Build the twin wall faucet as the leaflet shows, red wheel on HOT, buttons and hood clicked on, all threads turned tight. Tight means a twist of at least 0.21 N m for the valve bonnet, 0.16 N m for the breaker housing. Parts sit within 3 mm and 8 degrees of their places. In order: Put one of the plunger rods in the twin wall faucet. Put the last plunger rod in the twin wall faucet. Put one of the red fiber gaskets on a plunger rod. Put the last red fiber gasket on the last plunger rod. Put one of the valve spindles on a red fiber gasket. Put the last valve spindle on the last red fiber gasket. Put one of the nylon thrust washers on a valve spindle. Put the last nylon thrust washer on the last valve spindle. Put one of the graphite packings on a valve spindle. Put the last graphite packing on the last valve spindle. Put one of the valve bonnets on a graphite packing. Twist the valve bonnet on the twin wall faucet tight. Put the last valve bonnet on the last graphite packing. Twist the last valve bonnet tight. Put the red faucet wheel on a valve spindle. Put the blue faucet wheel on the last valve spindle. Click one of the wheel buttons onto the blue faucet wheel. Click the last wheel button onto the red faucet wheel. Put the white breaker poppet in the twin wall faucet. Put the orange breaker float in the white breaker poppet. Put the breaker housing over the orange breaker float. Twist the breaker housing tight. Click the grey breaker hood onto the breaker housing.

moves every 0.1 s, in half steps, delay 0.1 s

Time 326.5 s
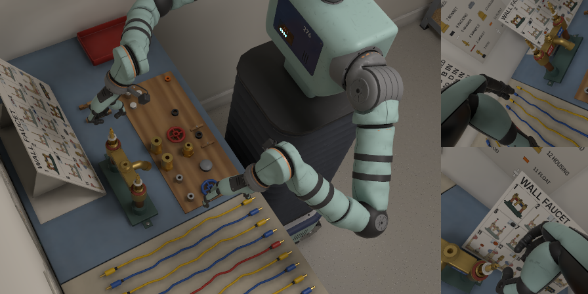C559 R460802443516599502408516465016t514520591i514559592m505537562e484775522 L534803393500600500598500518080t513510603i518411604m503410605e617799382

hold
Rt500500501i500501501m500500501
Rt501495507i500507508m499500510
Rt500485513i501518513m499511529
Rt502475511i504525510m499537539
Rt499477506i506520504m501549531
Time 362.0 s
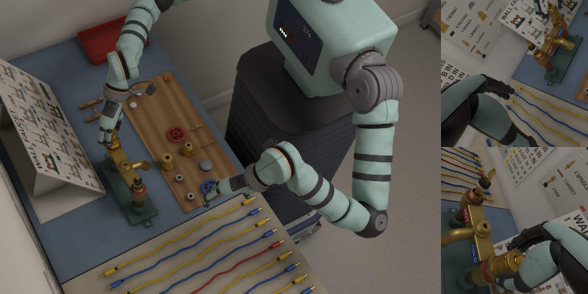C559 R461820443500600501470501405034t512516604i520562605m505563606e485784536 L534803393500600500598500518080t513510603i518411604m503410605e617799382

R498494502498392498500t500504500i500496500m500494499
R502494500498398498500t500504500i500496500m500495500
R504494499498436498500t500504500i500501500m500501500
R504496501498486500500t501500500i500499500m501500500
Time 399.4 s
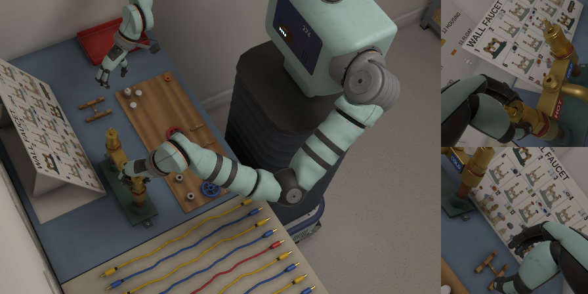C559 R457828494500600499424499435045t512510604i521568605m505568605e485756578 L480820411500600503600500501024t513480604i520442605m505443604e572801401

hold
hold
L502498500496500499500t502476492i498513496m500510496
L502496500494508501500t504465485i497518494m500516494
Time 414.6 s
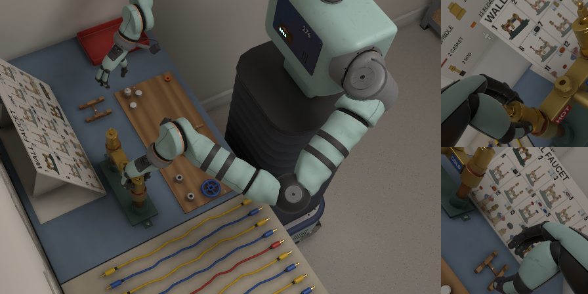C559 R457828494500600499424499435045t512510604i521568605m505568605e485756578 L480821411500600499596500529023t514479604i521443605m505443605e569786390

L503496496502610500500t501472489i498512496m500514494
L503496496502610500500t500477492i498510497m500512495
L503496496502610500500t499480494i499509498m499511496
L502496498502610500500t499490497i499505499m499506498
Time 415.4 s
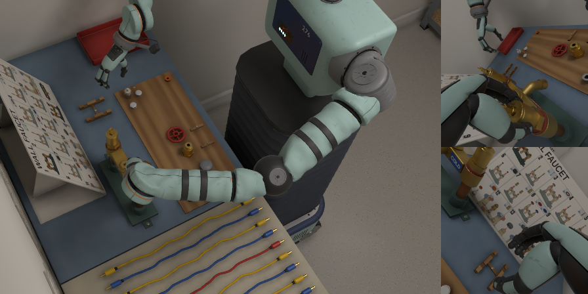C559 R456828494500600499424500435045t512510604i521568605m505568605e485756578 L479821411499600500534500406027t514481604i520440605m506441606e558777396

L504498499498432500500t500502500i500498500m500497500
L506496499500402500500t500503500i500497500
L506496499502392502500
L502496500502390502500
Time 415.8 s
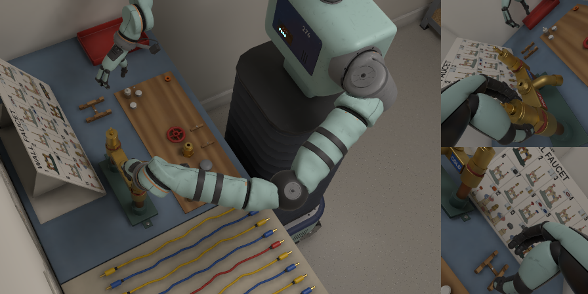C559 R457828494500600499424499435045t512510604i521568605m505568605e485756578 L480821410501600499577499436033t514483604i520438605m506438606e567780389

L499496504502390502500e520504487
L501496504502392502500i500501500
L502496502500392502500t499500500i500502500
L500496500500390502500i500501500
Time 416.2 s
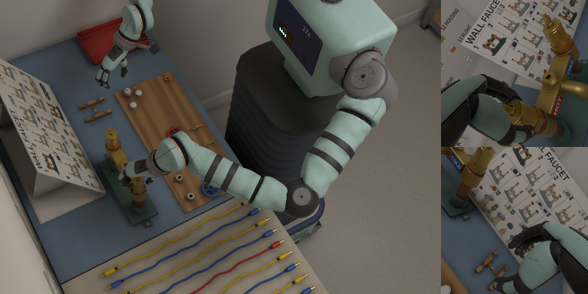C559 R457828494500600499424500435045t512510604i521568605m505568605e485756578 L480821411501600500599499514034t514484604i520437605m506438606e572781385

L500496500500388502500t499499500
L502496502498390502500t499496500i500505500m500506500
L502494500496390499500t499496500
L502496502496416499500t500496500i500505500
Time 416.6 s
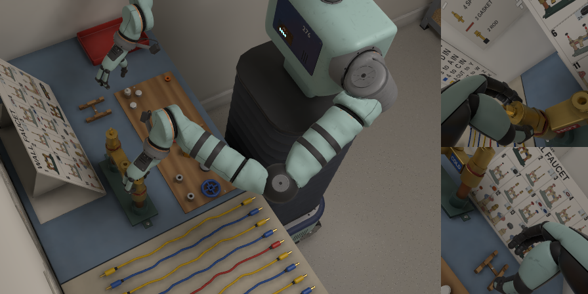C559 R457828494500600499424500435045t512510604i521568605m505568605e485756578 L480821411499600501555499583030t513483604i520440605m506441606e563784395

L502496502496460499500t501490498i499503499m499503498
L504496501498514500500t503475492i498511496m499511494
L504498499500568500500t505462483i497518493m499519491
L505496497500600500500t504464484m499518492
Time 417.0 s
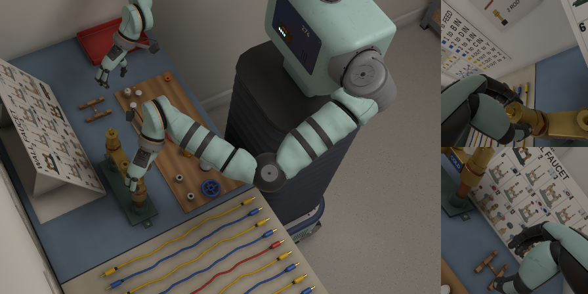C559 R456828494500600499424500435045t512510604i521568605m505568605e485756578 L479821411499600500544500590024t513480604i520444605m505443605e557785402

L505496497500610498500t504462481i498519493m499519491
L505496497500610498500t503463482i498518493m500518491
L505496497500610500500t501467485i499516494m501516493
L505496497500610502500t500472489i499513496m501513495
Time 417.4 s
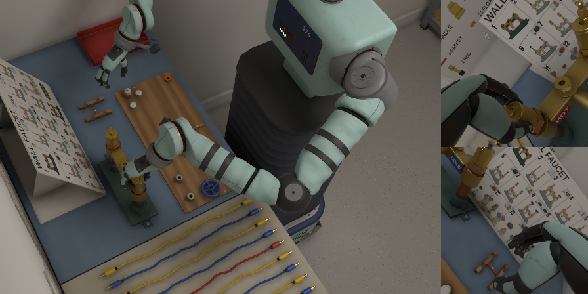C559 R457828494500600499424499435045t512510604i521568605m505568605e485756578 L480821411501600500596499529023t514479604i519443605m505443605e569783388

L503496496502610500500t499476492i499511497m500511496
L503496496502610500500t499479493i498510497m500510496
L503496496502610500500t498482494i499509497
L501496496500610500500t499491498i499505499m500506498
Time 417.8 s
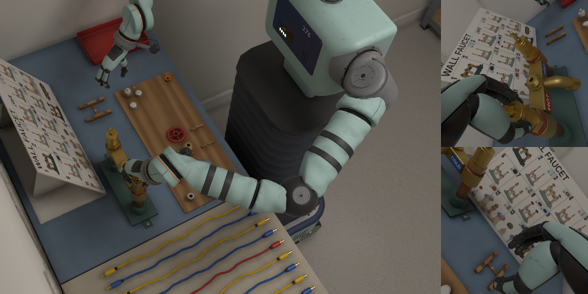C559 R457828494500600499424499435045t512510604i521568605m505568605e485756578 L480821411500600499586499448024t514479604i520442605m505442605e571780385

L500496498500610500500t500501500i500501500m500501500
L502496498502586500500t500501500i499500500m499500500
L504496501502542500500t500502500i500499500m500499500
L504496501t499502500i500499500m500498500
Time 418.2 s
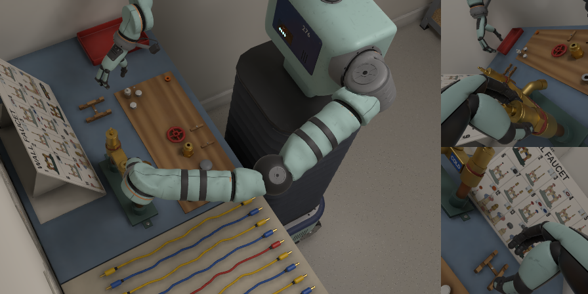C559 R456828494500600499424500435045t512510604i521568605m505568605e485756578 L479821411500600500533500406027t514481604i520441605m505441605e558776396

Lt500502500i500498500m500497500
Lt500503500i500497500m500497500
Lt500502500
L502496500500492500500t500502500i500499500m500499500
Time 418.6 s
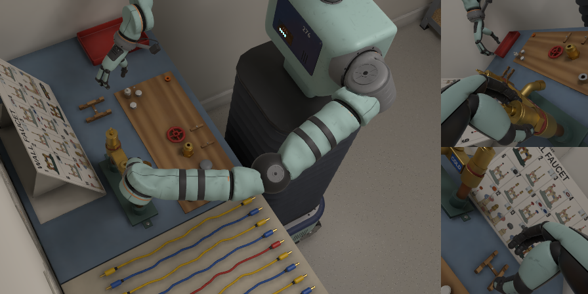C559 R457828494500600499424499435045t512510604i521568605m505568605e485756578 L480821411500600500532500405033t514483604i520438605m505438605e556775397

L502498498500454500500t499501500i500501500
L502498498500412500500t499500500
L506496499500394502500
L506496499499392504500
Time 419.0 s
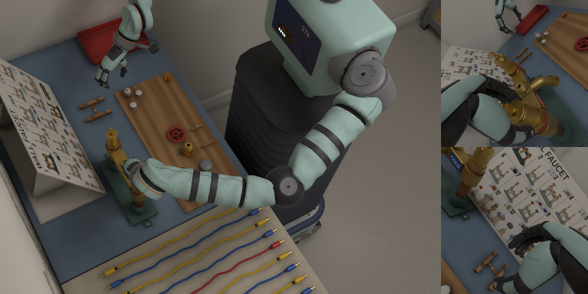C559 R456828494500600499424500435045t512510604i521568605m505568605e485756578 L479821410501600499570498429034t513484604i520438605m505438605e564778390

L504496501501392504500
L502498502502392502500
L499498504502390502500
L500496502500390502500
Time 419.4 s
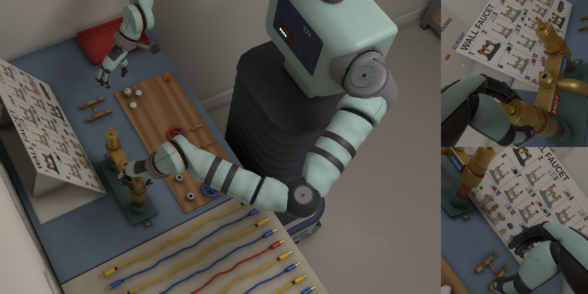C559 R457828494500600499424499435045t512510604i521568605m505568605e485756578 L480821411501600500600499504034t513484604i520438605m505438605e572777383

L502496500500390502500
L502494500498390502500t499498500i500503500m500503500
L502494500498390500500t499496500i500505500m500505500
L502496502498398500500i500505500m500505500
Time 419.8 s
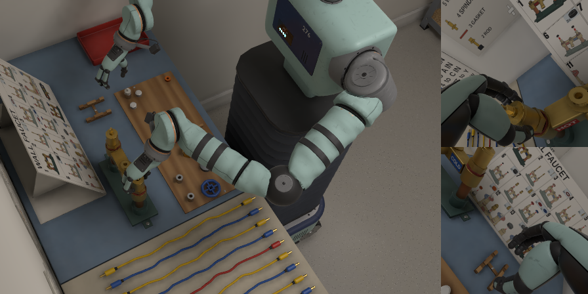C559 R457828494500600499424500435045t512510604i521568605m505568605e485756578 L480821411500600501564499577031t513483604i520440605m505439605e564780391

L502496502496438499500t501497500i500501500m500501500
L504496501496486499500t502483496i499507498m500506497
L504496499498542500500t504468488i498515495m500514493
L505498497500588500500t505460480i497520492m499520490
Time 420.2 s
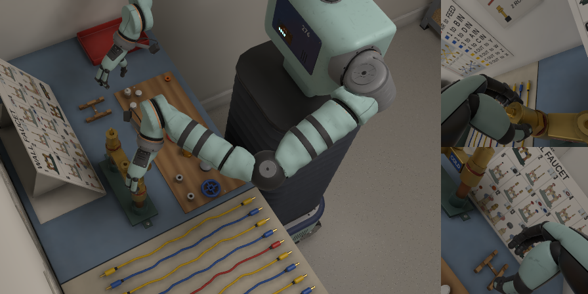C559 R456828494500600499424500435045t512510604i521568605m505568605e485756578 L479821411499600500537500593025t512480604i520443605m505442605e556781401

L505496497500608500500t505462481m499519491
L505496497498610500500t504460480i497521492m500520491
L505496495500610500500t503463482m501519492
L503496496500612498500t501467485i498517494m501516493
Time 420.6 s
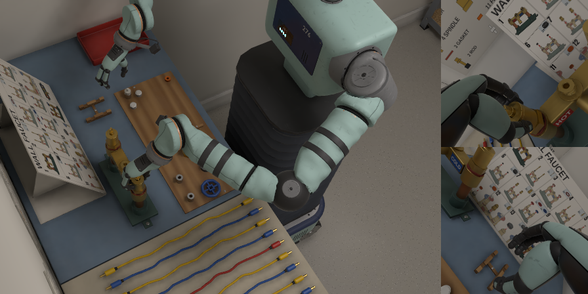C559 R457828494500600499424499435045t512510604i521568605m505568605e485756578 L480821411500600500592500539022t515479604i520444605m505443604e567780388

L503498496500612500500t500472489i498514496m500514495
L503498494502610500500t498477492i498512497m501511496
L503496496502608500500t498481494i498510497m500509497
L501496496500608500500t498487497i498507498m500507498
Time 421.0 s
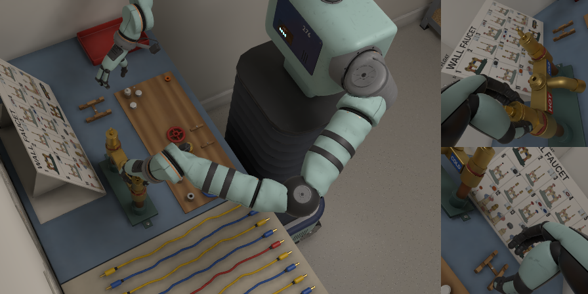C559 R457828494500600499424499435045t512510604i521568605m505568605e485756578 L480821411501600499590499457023t514479604i521443605m505442605e572777384

L501498496500610500500t500495499i500503499m500503499
L503498496502604500500t501500500i501500500m501500500
L502498498502564500500t500501500i500499500m500499500
L502498500500514500500t500502500m500499500
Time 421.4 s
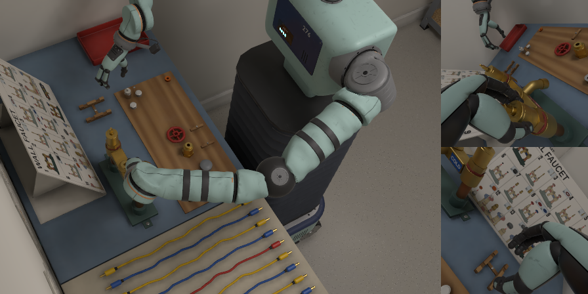C559 R456828494500600499424500435045t512510604i521568605m505568605e485756578 L479821411500600500536500407026t515480604i522441605m505441605e559775394

L504498499500458500500t500502500i499499500m500498500
L507498497500412500500t500503500i500497500m500496500
L506496499500394502500i500496500m500498500
L504496501500390502500
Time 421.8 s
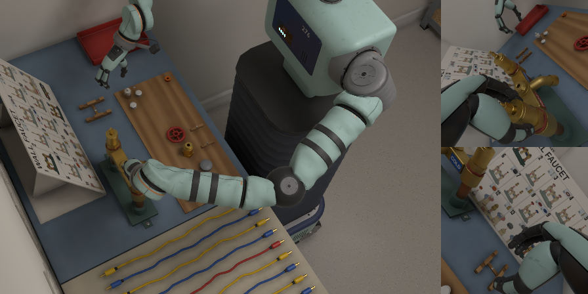C559 R457828494500600499424499435045t512510604i521568605m505568605e485756578 L480821410501600499570498429032t515483604i521438606m505438605e564777389

L504496503502392502500t500502500i500499500
L501498504501392504500t499500500i499501500
L500498502500392502500
L500494502500390502500t498499500
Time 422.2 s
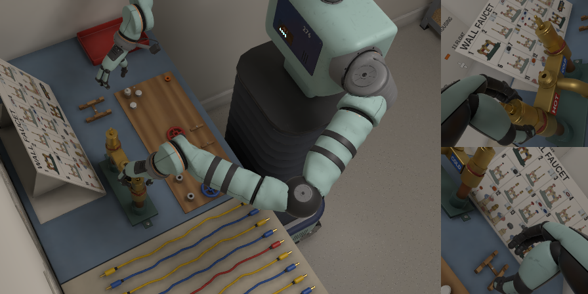C559 R457828494500600499424500435045t512510604i521568605m505568605e485756578 L480821411501600500600499504034t514485604i521437606m505438605e572775383

L502494500500390502500
L502496500500390502500t499498500i500503500m500503500
L502496502498390500500t500495500i500506500m500505500
L502494502496398499500m500505500
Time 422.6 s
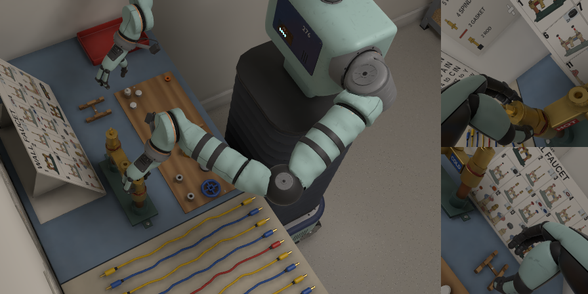C559 R457828494500600499424500435045t512510604i521568605m505568605e485756578 L480821411499600502564499577031t513483604i520439606m505440605e563776390

L502496502496438499500i499502499m500501499
L502496500498486500500t502481495i499507498m500507497
L504498499500542498500t504467487i498515495m499515493
L505498497500588498500t506460480i498519493m499519491
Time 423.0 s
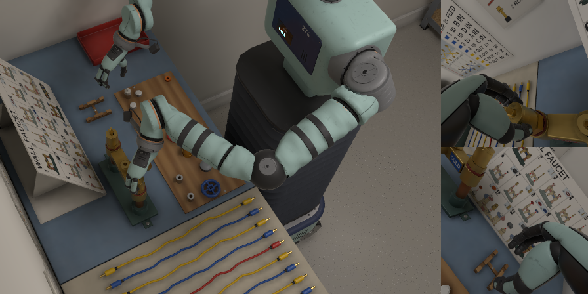C559 R456828494500600499424500435045t512510604i521568605m505568605e485756578 L479821411499600500537500593025t512480604i520443605m505442605e555777399

L505498497498606500500
L505498497500610500500i497520492m500520491
L503498496500612500500t502465484i497518494m501518493
L503498496500612500500t500475491i497513497m501512496
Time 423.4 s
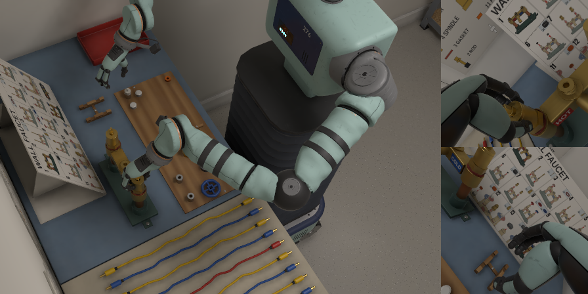C559 R457828494500600499424499435045t512510604i521568605m505568605e485756578 L480821411500600500592500539022t515478604i521444605m503444604e567777387

L502498498500610500500t499491498i499504499m500504499
L502498498502602500500t500501500i500500499m499500500
L503496496502564502500i501499500m499499500
L500496498502522502500t499501500i500499500m500498500
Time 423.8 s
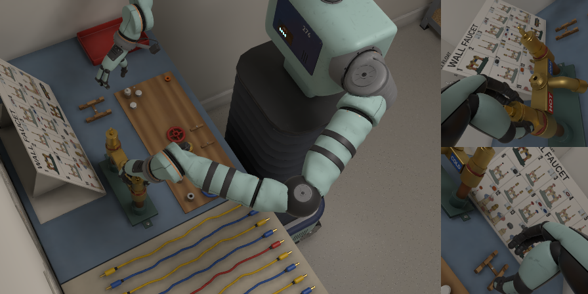C559 R457828494500600499424499435045t512510604i521568605m505568605e485756578 L480821411500600499593500464026t516480604i521442605m504442605e572775383

Lt499501499i500498500m500498499
Lt499502499i500497499m500497499
L502498498t499502500i500497500
L502506500t498508500i500493500m501493500
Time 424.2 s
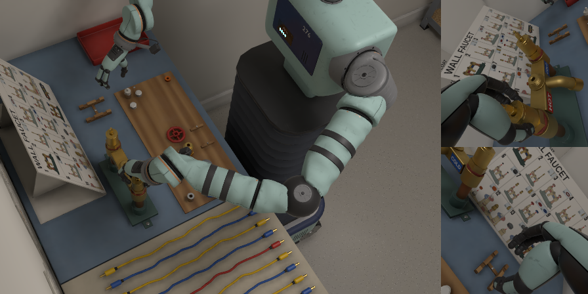C559 R457828494500600499424499435045t512510604i521568605m505568605e485756578 L480821411499600500592501460030t515483604i521439605m503440604e572775383

L504512501t498507501i499494501m501494501
L504516501m501495501
L502520500t499501500
L502518500m501499500
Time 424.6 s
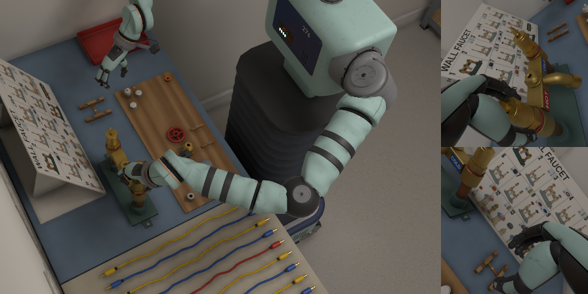C559 R457828494500600499424500435045t512510604i521568605m505568605e485756578 L480824411500600500592500460044t513490605i521433606m504433605e572777383

L502514500500494500500
L504508499500460500500
L504500499500424500500
L504496503500408500500
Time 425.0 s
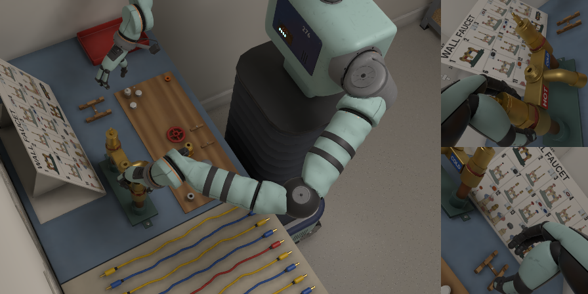C559 R457828494500600499424500435045t512510604i521568605m505568605e485756578 L480828410500600500598500481043t513489604i520433606m505433605e572778384

L502496502500404502500
L500496502498404502500
L500496502498410502500
L502496500498444502500
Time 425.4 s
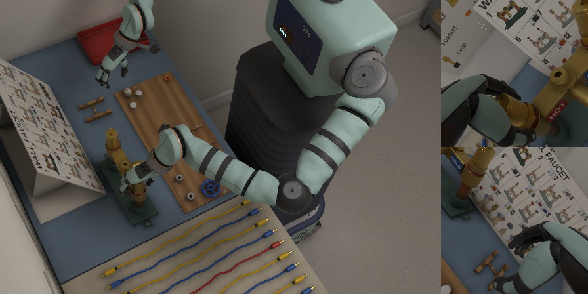C559 R457828494500600499424499435045t512510604i521568605m505568605e485756578 L480828411500600501586500550043t513489604i520433606m505433605e569780387

hold
hold
L504496499500500500500t500497500i500503500m500503500
Lt500492500i500509500m500508500
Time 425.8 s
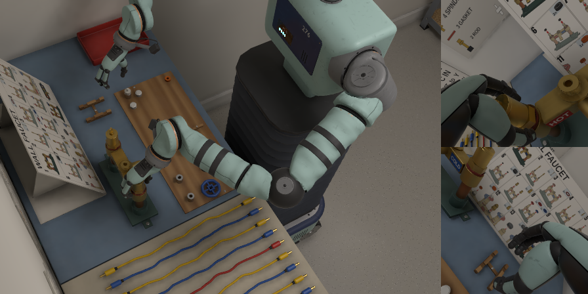C559 R457828494500600499424499435045t512510604i521568605m505568605e485756578 L480828411499600500577501564043t513489604i520433606m505433605e565782391

Lt500496500i499502500m500502500
Lt501482497i499509498m500508498
Lt500501500i500505500m500504500
Li500505500
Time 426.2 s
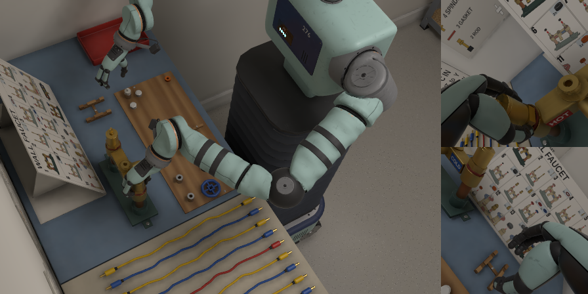C559 R457828494500600499424499435045t512510604i521568605m505568605e485756578 L480827411499600500577501564029t513482604i520440605m505440604e565782391

Lt501489498i499504499m500504499
Lt503470491i498512497m499511496
Lt505457480i498519493m499517492
Lt505458479m499518492
